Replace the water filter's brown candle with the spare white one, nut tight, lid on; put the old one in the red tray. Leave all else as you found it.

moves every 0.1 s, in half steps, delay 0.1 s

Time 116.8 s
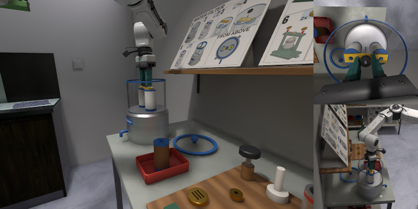C511 R488515430500600500441500581029e469439352

hold
hold
R498498499500546500500
R498498499500590500500
R498498499500610500500
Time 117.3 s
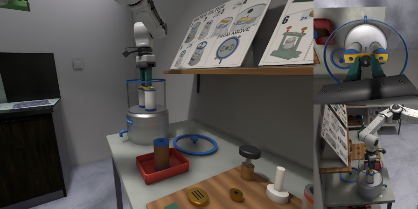C511 R488515430500600500459500591028e469438352

R500498500500612500500
R500498500500612500500
R500498500500612500500
R500498500500612500500
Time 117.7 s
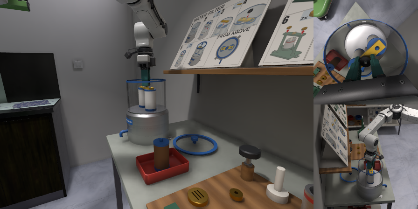C511 R488515430500600500537500593028e468437353

R499498502501612498500
R499498502500612500500
R499498502500612500500
R500498500501612498500
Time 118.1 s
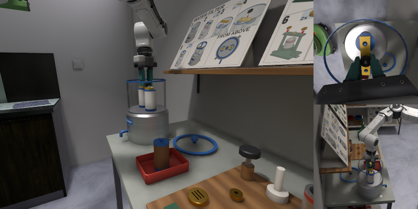C511 R488515430500600500593500538028e468435353

R500498500501612498500
R500498500500612500500
R499498502500612500500
R500498500498612499500
